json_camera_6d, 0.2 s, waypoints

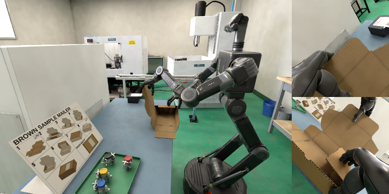R 240 81 1306, -37 90 22, -91 -31 -29, 78, tips 15 0 124, 21 93 125, 4 93 125, -12 94 122, -28 95 107. L 8 -34 1210, -11 91 39, 91 25 -33, 83, tips 15 2 124, 21 -96 125, 4 -96 125, -13 -97 122, -28 -97 106. Base. Camera 1409, -2 -94 -34
{"right": {"position": [0.240, 0.081, 1.306], "rotation": [0.190, 0.308, -0.932, -0.908, -0.306, -0.287], "gripper": 0.078, "thumb": [0.015, 0.000, 0.124], "index": [0.021, 0.093, 0.125], "middle": [0.004, 0.093, 0.125], "ring": [-0.012, 0.094, 0.122], "little": [-0.028, 0.095, 0.107]}, "left": {"position": [0.008, -0.034, 1.210], "rotation": [0.402, -0.321, 0.858, 0.909, 0.250, -0.333], "gripper": 0.083, "thumb": [0.015, 0.002, 0.124], "index": [0.021, -0.096, 0.125], "middle": [0.004, -0.096, 0.125], "ring": [-0.013, -0.097, 0.122], "little": [-0.028, -0.097, 0.106]}, "base": [0.000, 0.000, 0.000]}

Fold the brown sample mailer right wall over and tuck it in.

{"right": {"position": [0.241, 0.083, 1.307], "rotation": [0.191, 0.308, -0.932, -0.911, -0.298, -0.285], "gripper": 0.074, "thumb": [0.015, 0.002, 0.124], "index": [0.020, 0.091, 0.125], "middle": [0.004, 0.091, 0.125], "ring": [-0.012, 0.094, 0.122], "little": [-0.027, 0.095, 0.107]}, "left": {"position": [0.036, -0.049, 1.198], "rotation": [0.403, -0.321, 0.857, 0.910, 0.245, -0.336], "gripper": 0.084, "thumb": [0.015, 0.002, 0.124], "index": [0.021, -0.096, 0.126], "middle": [0.004, -0.096, 0.125], "ring": [-0.013, -0.097, 0.122], "little": [-0.028, -0.097, 0.106]}, "base": [0.000, 0.000, 0.000]}
